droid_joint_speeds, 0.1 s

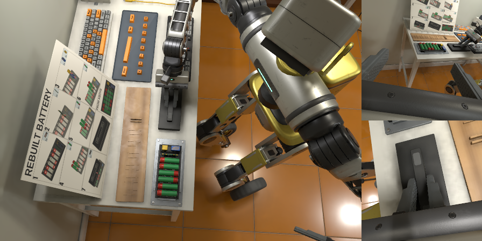R joints 1 69 -33 136 -120 51 -12, 302 -167 33, 25 51 -82, 89 -45 -1, 19. L joints -41 31 76 117 130 -93 121, 224 407 238, 63 -72 -29, -74 -67 4, 110. Torso joints 384. Base. Camera 499 264 1059, -18 -32 -93, -92 40 4

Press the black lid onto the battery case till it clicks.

[0.16, 0.09, 0.11, 0.14, 0.21, 0.15, 0.09, 0.90, 0.00, 0.00, 0.00, 0.00, 0.00, 0.00, 0.00, 0.00, -0.001, 0.000, 0.000, 0.00]
